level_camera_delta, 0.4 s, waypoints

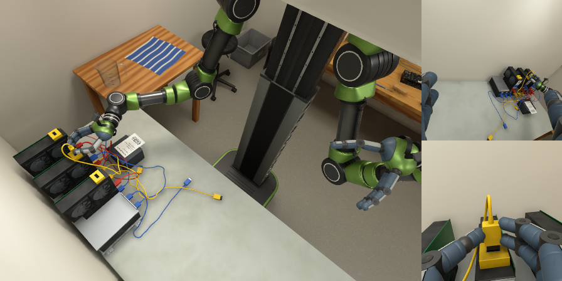R -425 799 478, -71 4 -70, -70 -2 71, 15, tips 0 -16 143, 12 17 146, -12 16 146. L 364 509 262, -91 29 -29, -38 -34 86, 126, tips 0 75 145, 12 -74 147, -12 -74 147. Base. Camera 1934, 6 83 55, 100 -7 0

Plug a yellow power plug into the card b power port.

R499515497500500500485t500528485i500473487m500472486 L500500500500500500500 B500500500
